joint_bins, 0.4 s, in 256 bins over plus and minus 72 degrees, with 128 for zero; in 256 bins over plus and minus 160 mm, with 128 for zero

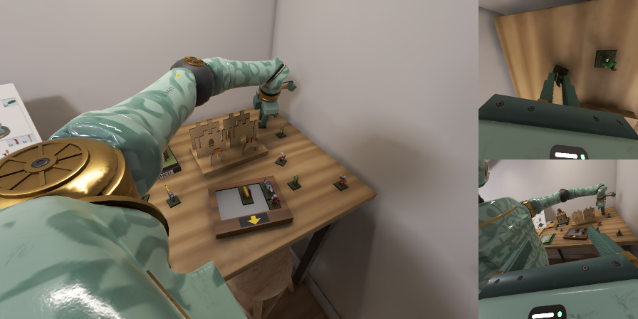R joints 35 44 -5 126 -73 86 -61, 353 -135 1144, -18 98 -7, 98 17 -12, 110. L joints 95 50 -102 46 -121 81 -47, 605 576 886, 13 28 -95, -38 -87 -31, 16. Torso joints 287. Base. Head 55 43. Camera 135 68 1327, 42 59 -68, 81 -58 0

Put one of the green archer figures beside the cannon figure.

128 128 128 128 128 128 128 255 136 130 126 132 126 135 125 33 128 128 128 128 128 128
